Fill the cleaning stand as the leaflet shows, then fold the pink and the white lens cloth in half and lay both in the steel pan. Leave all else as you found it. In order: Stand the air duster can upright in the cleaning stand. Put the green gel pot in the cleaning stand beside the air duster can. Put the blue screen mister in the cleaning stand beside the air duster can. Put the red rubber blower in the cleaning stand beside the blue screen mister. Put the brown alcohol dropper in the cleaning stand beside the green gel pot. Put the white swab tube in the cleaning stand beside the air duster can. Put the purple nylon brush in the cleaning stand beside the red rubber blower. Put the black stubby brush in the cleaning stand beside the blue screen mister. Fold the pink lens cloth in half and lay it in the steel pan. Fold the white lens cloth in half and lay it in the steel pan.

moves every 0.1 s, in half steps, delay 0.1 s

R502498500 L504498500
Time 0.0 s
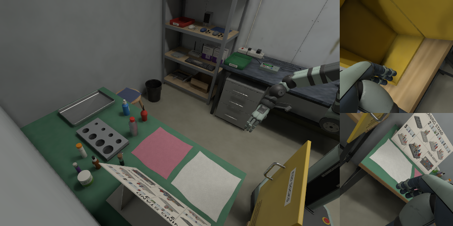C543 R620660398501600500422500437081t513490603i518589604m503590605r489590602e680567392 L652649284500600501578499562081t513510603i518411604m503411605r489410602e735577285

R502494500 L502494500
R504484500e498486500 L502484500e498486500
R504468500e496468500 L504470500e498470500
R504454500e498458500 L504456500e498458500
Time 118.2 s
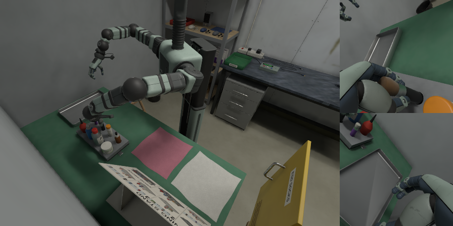C543 R382653500500600500438500422055t513506604i520573605m506573605r491533556e438601573 L407681414501600500537500407012t512471603i520445605m504448604r492464547e471592377

L502510500
L504510498
L504510498
L502510498t503480492
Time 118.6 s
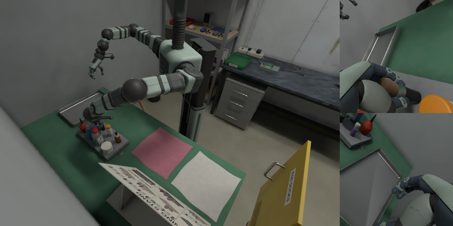C543 R382654500500600500438500422055t513506604i520573605m506573605r491533556e438601573 L407683414501600500537499407012t511471603i520445605m504448604r492464546e471594377

L502510500
L502508500
L502508500
L504510498
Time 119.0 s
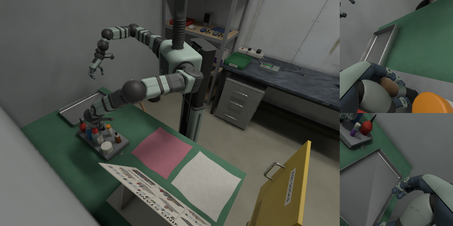C543 R382654500500600500438500422055t513506604i520573605m506573605r491533556e438601573 L407686414501600500537499407012t511472603i520445605m504448604r492464546e470595378

L504510498
L502506498t504479492
L504498500
hold
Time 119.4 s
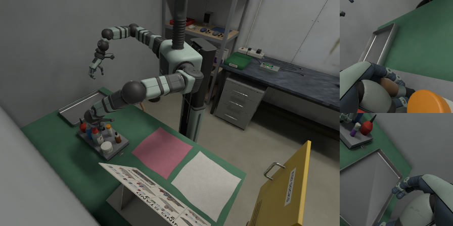C543 R382653500500600500438499422055t513506604i520573605m506573605r491533556e438600573 L407687414500600500537500407012t511472604i520446605m504448604r492464546e470596378

hold
hold
hold
hold
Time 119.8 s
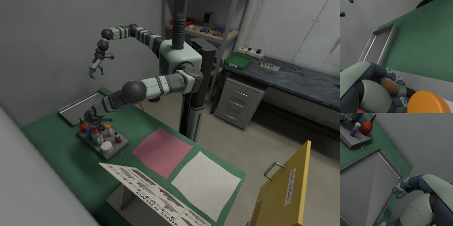C543 R382654500500600500438500422055t513506604i520573605m506573605r491533556e438601572 L407687414501600500537499407012t512472604i520445605m504448604r492464546e470596378

R514498486500494500500t500498500i500502500m500502500 Lt502486495i499509497m500506497
R529498471500488500500t500495500i500505500m500505500 Lt501497499i500502499m500502499
R545498449500480500500t500491500i500509500m500508500 Lt500501500i500499500m500499500
R560498434500472500500t500489500i499507501m499510501
